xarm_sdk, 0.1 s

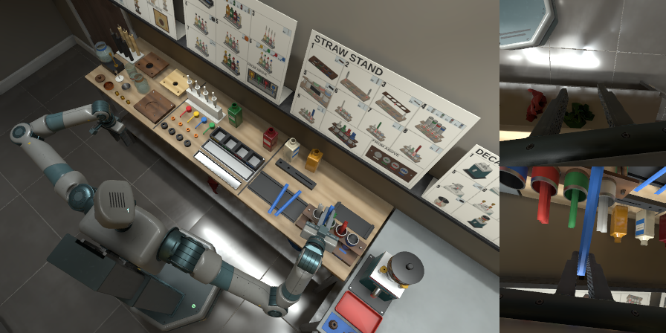R 478 -643 258, 92 -1 -39, 3 100 4, 16. L 422 426 85, 0 0 -100, 0 100 0, 55. Base. Camera -37 -578 1488, 40 22 -89, 46 -89 -2
right.set_servo_cartesian([477.7, -642.9, 258.0, 173.7, 66.8, 172.7])
right.set_gripper_position(105)
left.set_servo_cartesian([422.3, 425.6, 85.1, 180.0, 0.1, 179.9])
left.set_gripper_position(367)
base.move(0.0, 0.0, 0.0)

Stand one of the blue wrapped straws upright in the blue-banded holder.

right.set_servo_cartesian([451.3, -733.2, 283.3, 171.0, 83.3, 170.0])
right.set_gripper_position(2)
left.set_servo_cartesian([422.4, 425.7, 85.0, 180.0, 0.1, 179.9])
base.move(0.1, 0.1, 0.0)
